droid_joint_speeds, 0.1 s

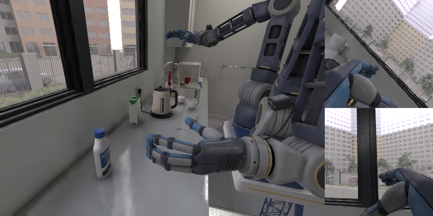R joints -31 -14 -62 125 94 57 -71, 601 -204 565, 47 79 -39, 83 -26 49, 81, tips 13 -10 103, 18 89 104, 3 90 105, -11 90 102. L joints 81 19 5 144 111 84 -72, 484 411 395, 87 -49 5, -49 -87 1, 81, tips 13 10 103, 18 -89 104, 3 -89 105, -11 -90 102. Torso joints 599. Camera 442 655 535, 23 -90 -37, -97 -25 2

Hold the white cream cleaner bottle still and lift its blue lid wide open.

[-0.23, 0.64, 0.07, -0.34, 0.25, 0.04, -0.04, 0.00, 0.000, 0.000, 0.000, 0.000, 0.000, 0.000, 0.000, 0.000, 0.000, 0.000, 0.000, 0.000, -0.27, 0.19, 0.14, 0.01, 0.30, -0.10, -0.30, 0.00, 0.000, 0.000, 0.000, 0.000, 0.000, 0.000, 0.000, 0.000, 0.000, 0.000, 0.000, 0.000, 0.000]
